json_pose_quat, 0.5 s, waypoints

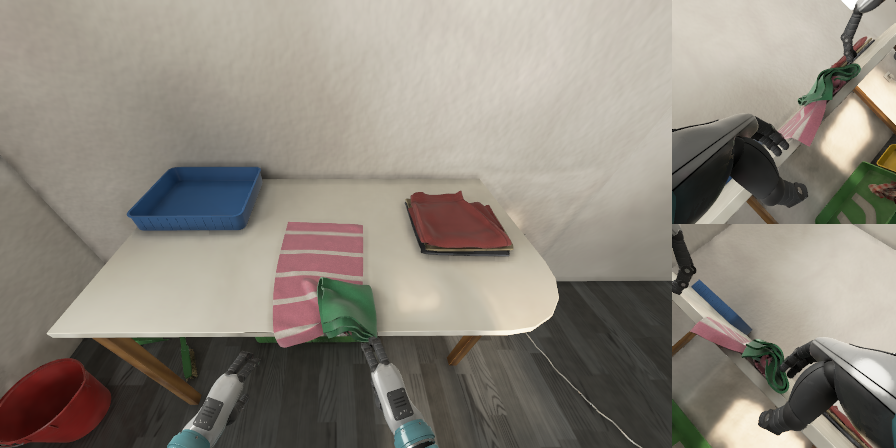R 338 -76 21, 67 18 -72, 70 19 69, 63, tips 15 8 124, 21 86 126, 4 86 125. L 314 185 1, 56 -14 -82, -79 20 -57, 55, tips 15 -12 124, 21 -82 125, 4 -82 125. Base. Head 0 42. Camera 138 0 610, 74 0 -67, 0 -100 0
{"right": {"position": [0.338, -0.076, 0.021], "rotation": [0.228, 0.564, 0.736, 0.296], "gripper": 0.063, "thumb": [0.015, 0.008, 0.124], "index": [0.021, 0.086, 0.126], "middle": [0.004, 0.086, 0.125]}, "left": {"position": [0.314, 0.185, 0.001], "rotation": [0.185, -0.584, 0.754, -0.238], "gripper": 0.055, "thumb": [0.015, -0.012, 0.124], "index": [0.021, -0.082, 0.125], "middle": [0.004, -0.082, 0.125]}, "base": [0.000, 0.000, 0.000], "head": [0.000, 0.734]}

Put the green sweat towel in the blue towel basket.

{"right": {"position": [0.347, -0.065, 0.031], "rotation": [0.265, 0.551, 0.712, 0.344], "gripper": 0.077, "thumb": [0.015, 0.001, 0.124], "index": [0.022, 0.093, 0.126], "middle": [0.004, 0.094, 0.125]}, "left": {"position": [0.333, 0.160, -0.004], "rotation": [0.248, -0.560, 0.723, -0.319], "gripper": 0.068, "thumb": [0.015, -0.006, 0.124], "index": [0.021, -0.088, 0.125], "middle": [0.004, -0.088, 0.125]}}
